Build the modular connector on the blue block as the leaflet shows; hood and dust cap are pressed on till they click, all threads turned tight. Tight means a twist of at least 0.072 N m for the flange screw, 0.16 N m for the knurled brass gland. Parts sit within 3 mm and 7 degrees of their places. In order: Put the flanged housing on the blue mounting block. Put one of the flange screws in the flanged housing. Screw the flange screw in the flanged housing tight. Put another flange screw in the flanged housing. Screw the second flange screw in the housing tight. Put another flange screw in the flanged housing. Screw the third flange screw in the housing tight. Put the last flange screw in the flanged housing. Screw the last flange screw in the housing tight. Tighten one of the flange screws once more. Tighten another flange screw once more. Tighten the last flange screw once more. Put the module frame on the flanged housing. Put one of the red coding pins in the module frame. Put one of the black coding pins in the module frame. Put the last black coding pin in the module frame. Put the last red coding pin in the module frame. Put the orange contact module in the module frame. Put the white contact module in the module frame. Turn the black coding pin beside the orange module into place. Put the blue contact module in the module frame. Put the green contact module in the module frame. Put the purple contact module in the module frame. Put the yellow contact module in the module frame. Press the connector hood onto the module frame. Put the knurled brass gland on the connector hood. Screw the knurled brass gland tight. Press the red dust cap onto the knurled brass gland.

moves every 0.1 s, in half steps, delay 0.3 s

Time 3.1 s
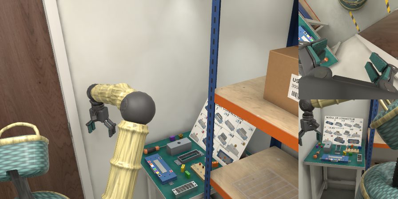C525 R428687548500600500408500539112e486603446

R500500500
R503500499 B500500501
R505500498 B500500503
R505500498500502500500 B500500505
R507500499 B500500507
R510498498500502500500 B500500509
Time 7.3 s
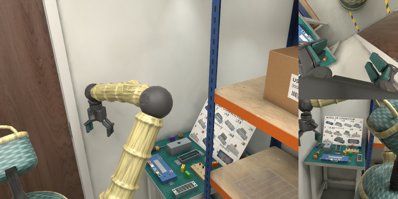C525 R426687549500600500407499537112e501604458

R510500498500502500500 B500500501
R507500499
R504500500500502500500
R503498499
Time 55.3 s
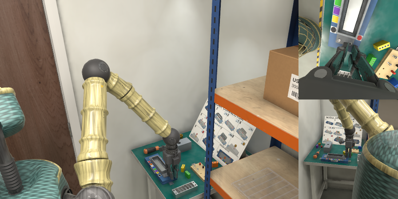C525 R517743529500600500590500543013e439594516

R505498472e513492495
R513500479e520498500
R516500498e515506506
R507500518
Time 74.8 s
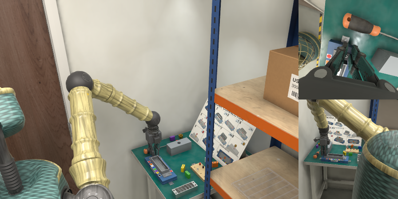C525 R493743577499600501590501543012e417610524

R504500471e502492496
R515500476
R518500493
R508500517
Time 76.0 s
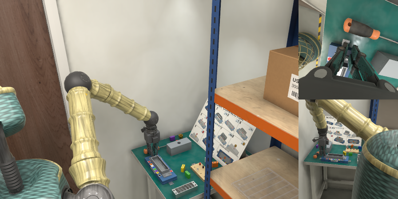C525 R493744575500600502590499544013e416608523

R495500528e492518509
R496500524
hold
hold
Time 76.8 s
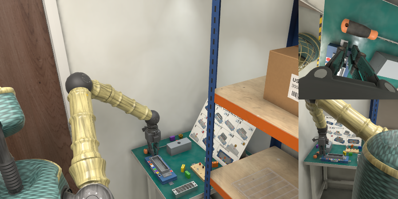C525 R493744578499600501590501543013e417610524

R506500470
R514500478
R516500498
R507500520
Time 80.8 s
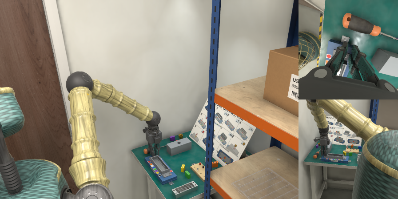C525 R494744577498600500590502543014e417610524

R494500493
R491500492
R494500493
hold
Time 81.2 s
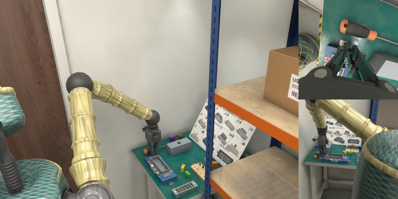C525 R493744579499600501590501543012e417610524

hold
R500482500500500500506
R503462499
R515444489
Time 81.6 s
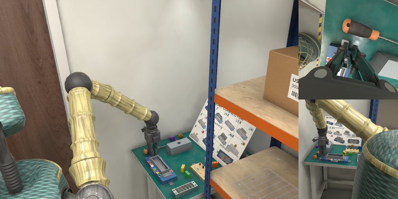C525 R492744578499600501590500543012e416610524

R535444478e510470482
R562466466e535478493
R586490456e562484502
R595504451e576488506
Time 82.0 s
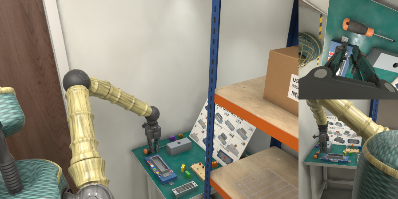C525 R496733576499600501590500543018e416604520

R595506449e578490507
R593506448e578494505
R593506448e577496502
R593506450e578498500
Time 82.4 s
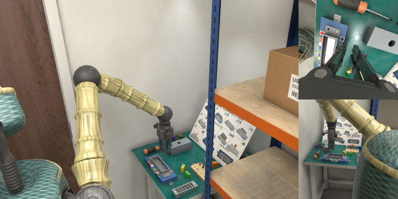C525 R516733565499600501590500543018e432601521

R595506449e581498499
R593512450e581504499
R585520453
R559536468
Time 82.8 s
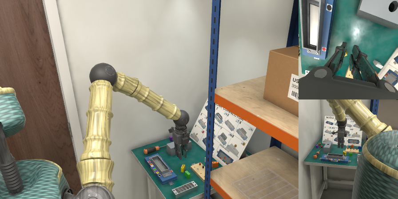C525 R537735554499600501590500544018e450600521

R531546483
R509542493
R501530498
R498516499
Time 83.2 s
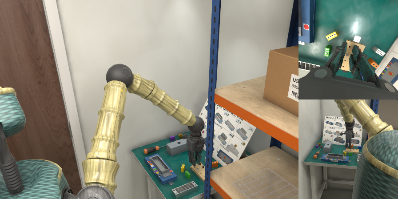C525 R550741547499600501590501543018e462602521

R497506501
hold
R498500499
hold
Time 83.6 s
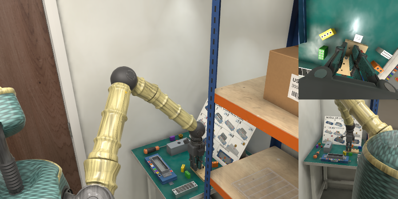C525 R551747547499600501590500543018e466606523

hold
R500496500
R498494499499502497500
hold
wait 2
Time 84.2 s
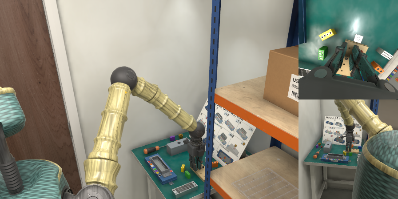C525 R551747547500600501590500543018e466606523

R500500500500500500482
R500498500
hold
hold
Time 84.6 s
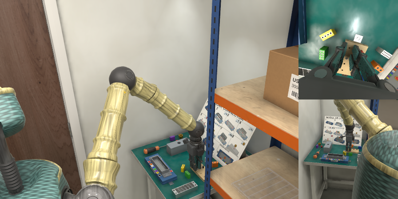C525 R551746547500600501590499543018e465606523

hold
hold
R498482499
R492464503
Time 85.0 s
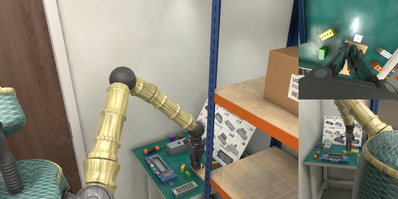C525 R551746547500600501590499543008e465606523

R467456512
R439460522e434482496
R419470533e418486498
R406478538e416490499
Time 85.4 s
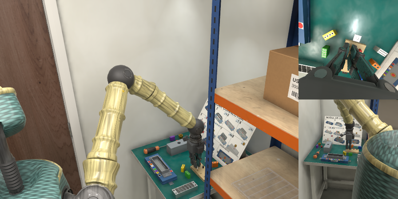C525 R548740548500600501590499543008e461603522

R400482540e415492497
R402482541501498503500e416494493
R400484540
R401484539
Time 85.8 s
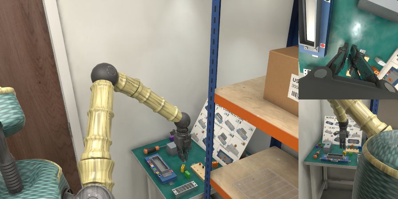C525 R529735556501600501590499543008e442600521

R400482540
R402484541
R402488541
R408498537e455490479
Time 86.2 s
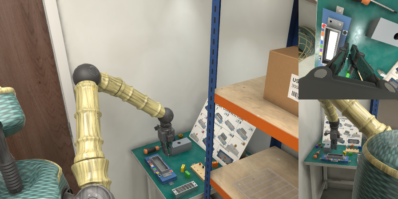C525 R507731565500600501590500543008e423600518

R434520527e487494490
R463540515e501510507
R487544505e509516515
R497530501e510512513
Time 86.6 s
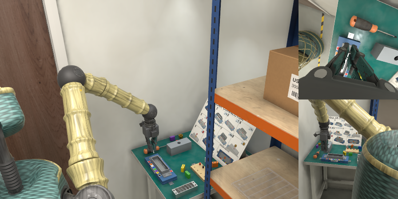C525 R489730572500600501590499543008e413599515

R498516499e507508509
R498508499e503504503
Re502502501
hold
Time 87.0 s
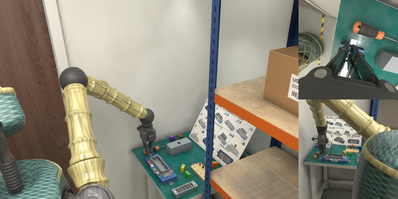C525 R486739573500600501590500543008e414602518

R501498498
hold
hold
R500504500
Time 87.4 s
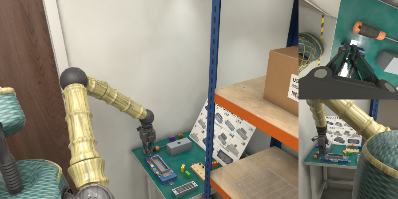C525 R486739573500600501590500543008e414602518

R501508498
R501512498
R500512500
R500510500
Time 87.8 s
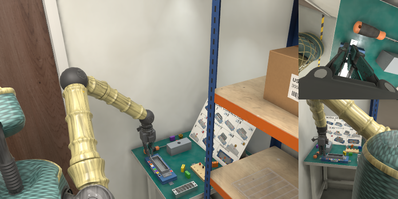C525 R486740573500600501590500543008e414602518

R500508500
R500508500
R500508500
hold
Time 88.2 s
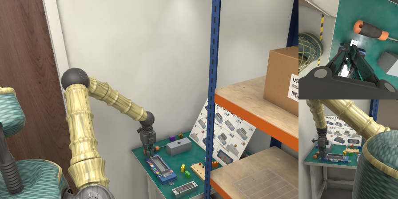C525 R486743573500600501590500543008e415604519

hold
hold
R500500500500500500510
R500500500500500500504
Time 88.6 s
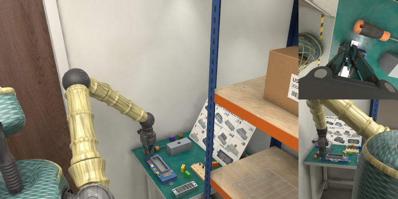C525 R486744573500600501590500543008e415604520

hold
hold
hold
R498502499
R498504499
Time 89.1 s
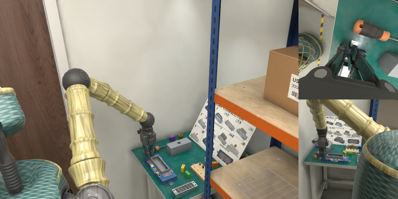C525 R486744573500600501590500543012e416604520

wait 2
R497502488
R498500480
R508498486
R513498501
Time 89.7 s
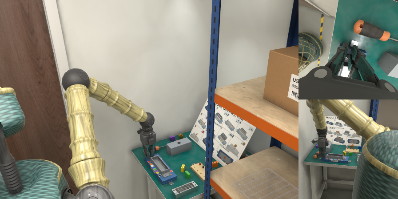C525 R486744573500600501590500543012e415604520

R505498519
R492500529
R485500520e482508501
R483498499e480500496
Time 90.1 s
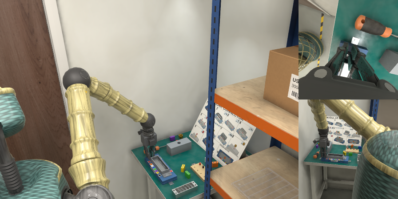C525 R488743571500600501590500544012e417603519

R491498479e492490492
R504500471e508486492
R513500479e515494500
R516500498e517504507
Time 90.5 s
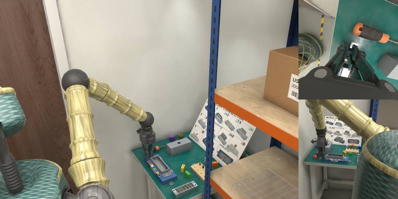C525 R485743574500600501590500544013e414604519

R507500520e505510509
R493500527e492514508
R483498519e485506500
R480500500e486496492
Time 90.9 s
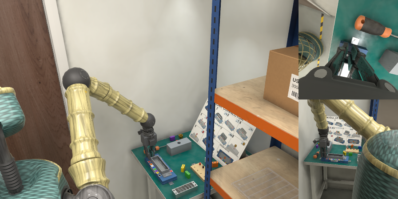C525 R488744572499600501590500544013e416604520

R491500479e493490491
R506500470
R515500476
R517498496
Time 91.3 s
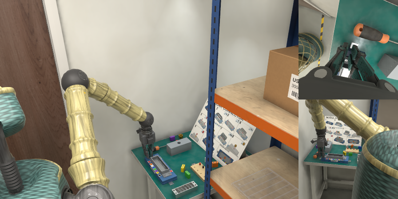C525 R485744574500600501590499544013e414604519

R508500517
R493500527
R483500519
R480500500
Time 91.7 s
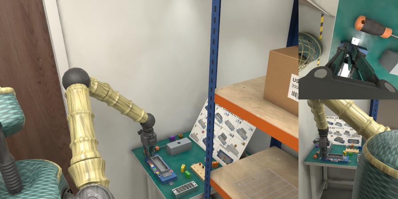C525 R488744572499600501590500544013e416604520

R491498481
R506500470
R514500478
R516498498
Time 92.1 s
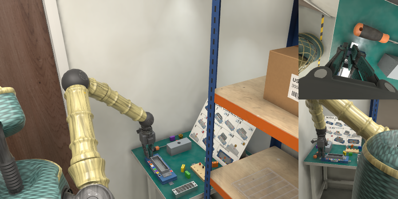C525 R485744574500600501590500543013e414605520

R507500520
R493500527
R484500517
R481500499
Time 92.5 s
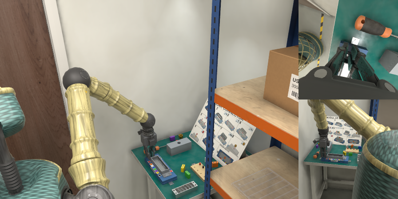C525 R488743571500600501590500544012e417603519

R491500479e491494492
R506500470e502490494
R514500478e513496501
R516500498
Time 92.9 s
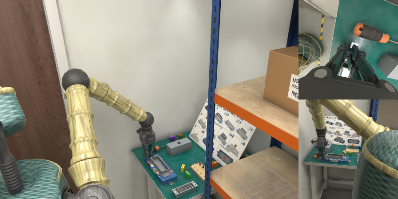C525 R485744574500600501590500543013e414604519

R507500520
R492500529
R483500519
R481500499
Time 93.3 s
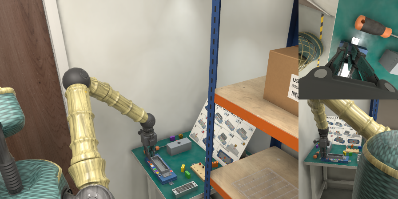C525 R488744572499600501590500544013e416604520

R493500480
R506500470
R515500476
R516500498
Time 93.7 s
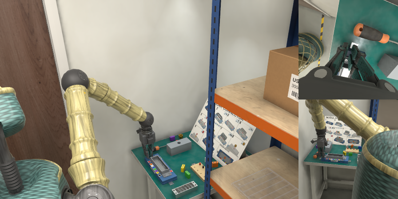C525 R485744574500600501590499544013e414604519

R507500520
R495500528
R497500523
R502500512
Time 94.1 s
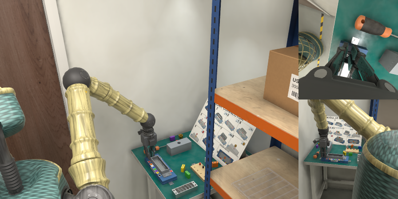C525 R488743571500600501590500544012e417603519

hold
hold
hold
hold
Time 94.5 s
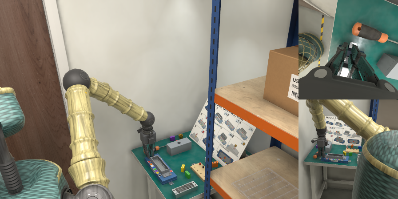C525 R486744575499600500590501543012e416605520

R493500495
R484500487
R490500476e489492491
R504500471e502492494
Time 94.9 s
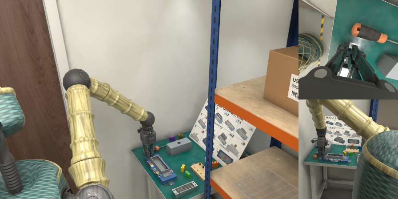C525 R486744575499600501590501543012e415605520

R513500479e513496501
R516500498e516504509
R507500518e504512510
R493500527e492514508
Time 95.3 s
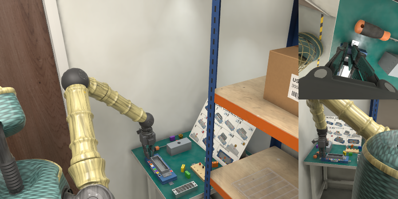C525 R487744571500600502590499544012e416603519

R484500517e485508500
R481500499e483498493
R491498479e495490491
R506500470e509486493
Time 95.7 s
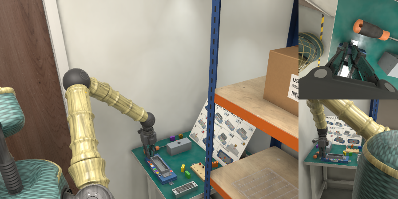C525 R486744574499600500590501543012e415605520

R514500478e515494500
R516500498e515504506
R507500520e505510509
R493500527e494512508
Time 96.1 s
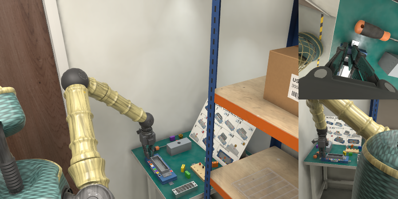C525 R486744572500600501590499544013e415603519

R484500517e485506500
R481500499e483498493
R491498481e493490491
R505500472e507486494
